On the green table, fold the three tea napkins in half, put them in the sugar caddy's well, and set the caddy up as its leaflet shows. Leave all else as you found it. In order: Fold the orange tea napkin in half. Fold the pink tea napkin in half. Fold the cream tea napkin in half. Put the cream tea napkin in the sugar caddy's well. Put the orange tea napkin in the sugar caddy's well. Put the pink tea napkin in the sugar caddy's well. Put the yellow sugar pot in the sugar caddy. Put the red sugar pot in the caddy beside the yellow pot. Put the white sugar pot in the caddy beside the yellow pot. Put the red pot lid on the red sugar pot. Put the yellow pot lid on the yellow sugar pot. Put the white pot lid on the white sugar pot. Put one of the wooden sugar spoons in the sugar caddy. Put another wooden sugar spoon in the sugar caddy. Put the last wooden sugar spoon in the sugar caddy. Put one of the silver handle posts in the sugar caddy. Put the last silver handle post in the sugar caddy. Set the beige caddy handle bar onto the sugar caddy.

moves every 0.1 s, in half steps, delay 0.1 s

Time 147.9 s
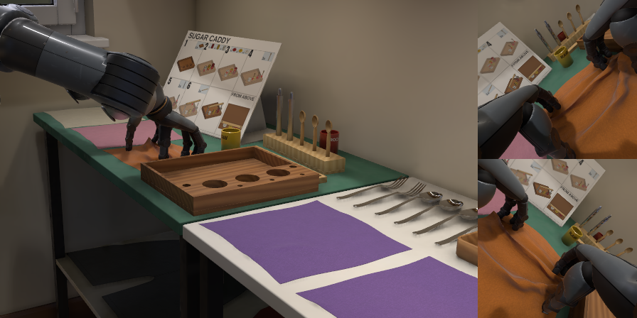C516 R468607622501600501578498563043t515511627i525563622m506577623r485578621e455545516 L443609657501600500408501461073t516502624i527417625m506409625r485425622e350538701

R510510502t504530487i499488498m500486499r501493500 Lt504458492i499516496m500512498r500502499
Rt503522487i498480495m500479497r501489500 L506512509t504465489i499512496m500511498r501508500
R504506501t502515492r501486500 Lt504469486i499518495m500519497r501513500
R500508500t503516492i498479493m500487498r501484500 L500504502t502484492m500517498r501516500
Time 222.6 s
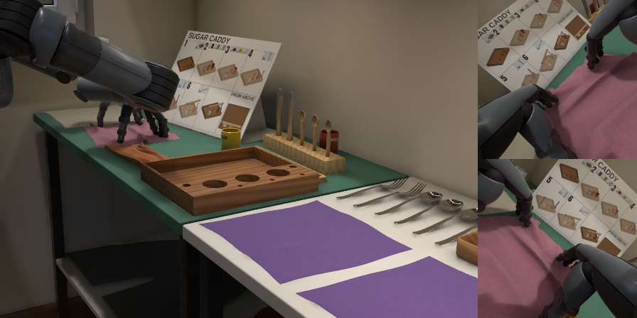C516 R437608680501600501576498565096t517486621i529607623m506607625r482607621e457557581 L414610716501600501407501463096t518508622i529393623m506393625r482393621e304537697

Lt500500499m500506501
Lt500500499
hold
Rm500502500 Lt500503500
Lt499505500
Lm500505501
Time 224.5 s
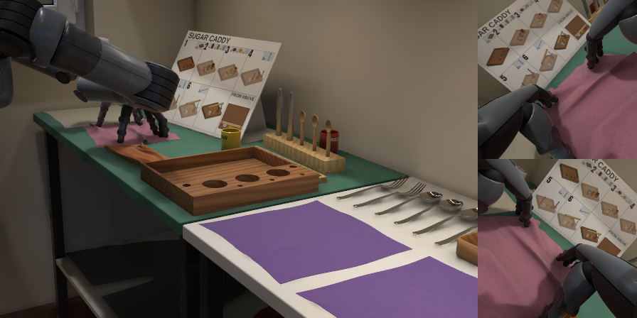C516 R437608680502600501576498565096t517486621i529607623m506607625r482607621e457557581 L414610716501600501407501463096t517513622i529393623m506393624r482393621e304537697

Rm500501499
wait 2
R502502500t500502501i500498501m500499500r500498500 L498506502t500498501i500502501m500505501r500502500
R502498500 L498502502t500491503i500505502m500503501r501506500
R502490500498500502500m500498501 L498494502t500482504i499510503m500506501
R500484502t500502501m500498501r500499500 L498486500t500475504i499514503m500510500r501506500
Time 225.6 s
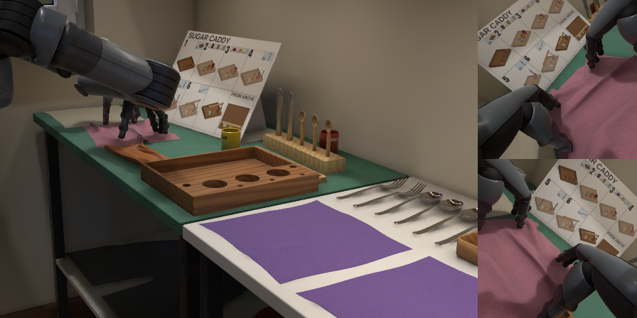C516 R437604680500600500577500564096t517489623i529604624m506605625r482604621e458556582 L413607716499600500407499462076t517495626i528406627m506400625r483400621e304534697

L500500500
Rt500503501i500498501m500499500r500499500 Lt500499501i500499500m500501500r500501500
Ri500497501m500497500r500497500 Lt500498501m500503500r500503500
Rt500504501m500499500r500499500 Lt500496501m500501500r500501500
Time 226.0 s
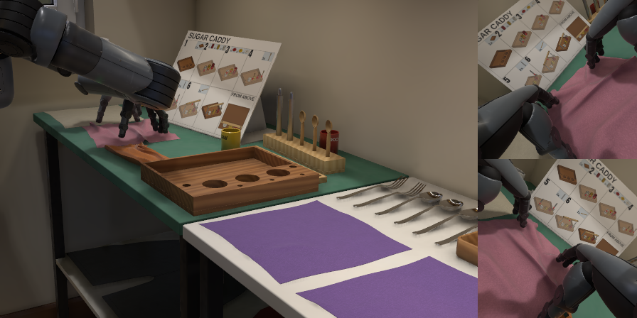C516 R437604680500600500577500564096t517490623i529604624m506604624r482604621e458556582 L413606716499600500407499462096t517510623i528399625m506396625r482396621e304534697

Ri500497500r500496500 Lt500497501i500502500r500504500
R500498500t500512502i500493501m500496500 Lt500489502i500506501m500503500
Rt499501500i500498500m500496500r500498500 Lt500499500i500501500
Rt500508501i500496501r500499500 Lt500493501i500504500m500504500
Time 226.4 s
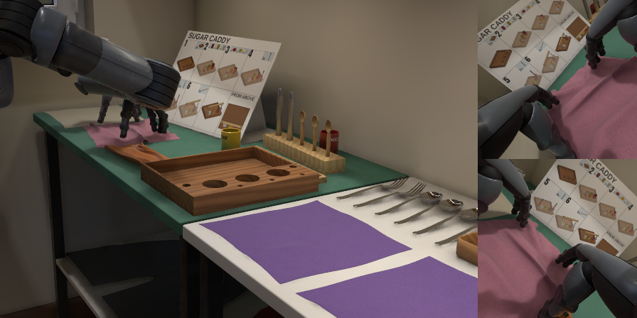C516 R437604680500600500577500564087t517496624i528598625m506602624r483600621e458556582 L413606716499600500407499462088t517504624i528402626m506398625r483400621e304534697

Rt500495498i500502499 Lt500505499i500497499m500501500
Rt500496499m500499500 Lt500497500i500501500m500502500r500503500
Rt500497499i500502499r500497500 Lt500505499i500498499m500501500r500501500
Rt500510501i500495501m500496500r501494500 L500498500t500499500i500502500m500502500r500505500
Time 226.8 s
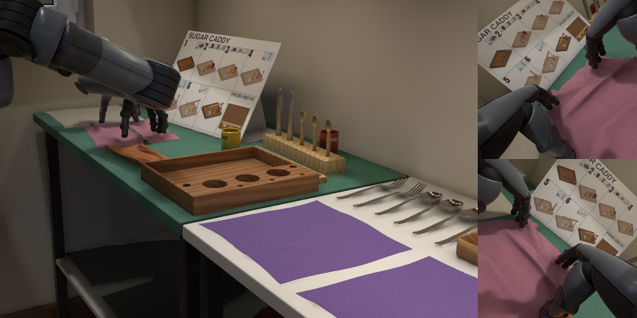C516 R437604680500600500577500564084t517497624i528597625m506599624r483599621e458556582 L413606716499600500407499462085t517503625i528402625m506401625r483401621e304534697

Rt500503500i500496500r500498500 Lt500487501i500508501m500505500
Rt500506500i500495500r500495500 Lt500499499i500502500m500503500r500502500
R498498498t500496499i500502499r500499500 L500498500t500501499i500503499m500505500r500504500
Rt500502499i500497500m500495500r500495500 Lt500503498i500501499m500505500r500504500
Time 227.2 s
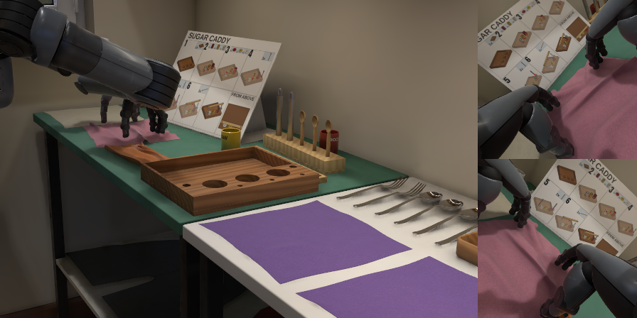C516 R437604680500600500577500564076t517502624i528593625m506595624r483595621e458556582 L413606716499600500407499462073t517495625i528408626m506405625r483406621e304534697

Rt500503500i500495500r500495500 Lt500498499i500503499m500505500r500505500
Rm500495500 Lt500496500i500505500m500505500r500504500
Rt500505500i500495500m500495500r500495500 L500498500t500494500i499505500m500505500r500505500
R500498500i500495500m500495500r500495500 L500498500500500498500t500490501i500505501m500502500r501506500
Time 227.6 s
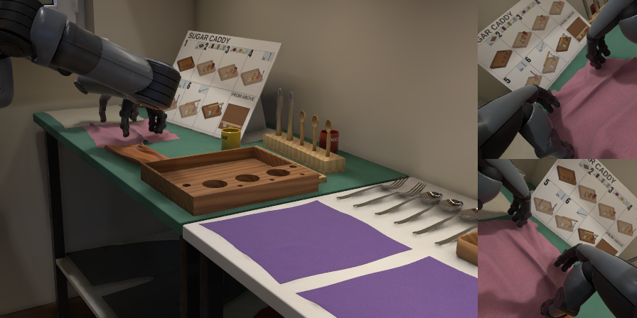C516 R437604680500600500577500564069t517504624i527589625m506591624r484589621e458556582 L413606716499600500407499462071t517497623i527410624m506411625r484411621e304534697

Rt500503500i500495500m500495500r500495500 Lt500499500i500501500r500501500
R498498500t499504500i500495500m500495500r500496500 L500500500t500497500i500504500m500504500r500504500
Rt499504500i500495500m500495500r500496500 Lt500498500i500504500m500505500r500504500
R500498500500500498500t500504500i500496500m500495500r500496500 Lt500496500i500505500m500505500r500505500
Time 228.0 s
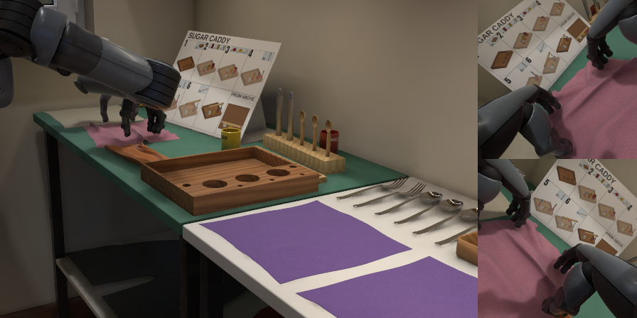C516 R437603680500600500577500564058t517509624i527583625m506584625r484583621e458556582 L413606716500600500407500463062t517492624i527415625m506414625r484415621e304534697

Rt500504500i500496500m500495500r500495500 L500498500t500496500i500505500m500505500r500505500
Rt500504500i500496500m500495500r500495500 Lt500496500i500505500m500505500r500504500
R498500500t500504500i500495500m500495500r500495500 L500498500i500505500m500505500r500504500
Rt500504500i500496500m500495500r500496500 Lt500496500i500505500m500505500r500504500
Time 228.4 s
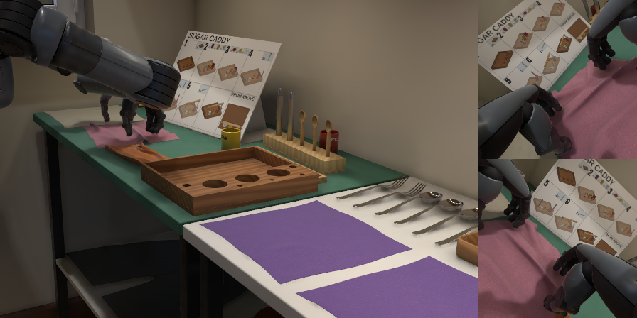C516 R437603680501600500577500564048t517514624i526578625m506578625r485578621e458556582 L414605716500600500407500462050t517487624i526421625m506421625r485421621e304534697

Rt500504500i500496500m500496500r500496500 L500498500t500496500i500505500m500505500r500505500
R500498500t500504500i500496500m500496500r500496500 Lt500496500i500504500m500504500r500504500
Rt500505500i500495500m500496500r500496500 Lt500495500i500504500m500504500r500504500
Rt500505500r500497500 L502498500t500495500m500503500
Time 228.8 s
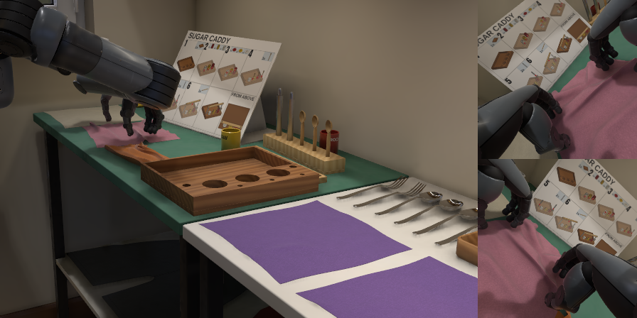C516 R436603680501600500577500564038t517518624i526573625m506572625r485573621e458556582 L414605717500600500407500462040t517483624i526427625m506427625r485427621e304534697

Rt500502500i500499500m500499500 Lt500495500r500502500
Rt501510498i500494499m500497499r500497500 Lt500492498i500505499m500503499r500503500
Rt500503500i500498500m500498500r500498500 L500502500t500499500i500501500m500501500r500501500
R498504498t500508498i500496499m500498499 L498506500t500496500i500502500m500501500r500501500
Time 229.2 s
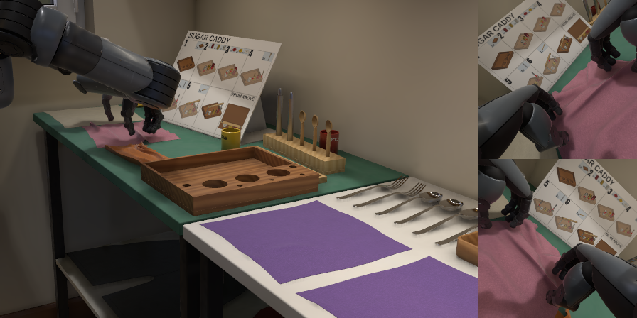C516 R436603680501600500577500564029t517524623i525568625m506569624r485569621e458556582 L414605717500600500407500462030t517476624i526431625m506430624r485430621e304533697

R498510498t499498501i500501501m500501501 L498512498t501487497i499507498m500503499
R500516500t500503500i500498500m500499500 L500516498t499500500i500499500m500501500
R500516500t500497501i500502501m500500501 L502514500t500504501i500498501
R500512500i500501500 L500510500
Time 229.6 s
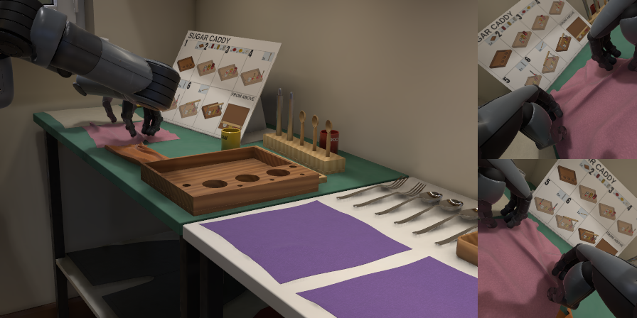C516 R436605680501600500577500564023t517527623i525566625m506568624r486568621e458557582 L414607716499600500407499462018t517468622i525435623m506433624r485431621e304535697

Rt500498500 L500506500i500499500
hold
R500500500
hold
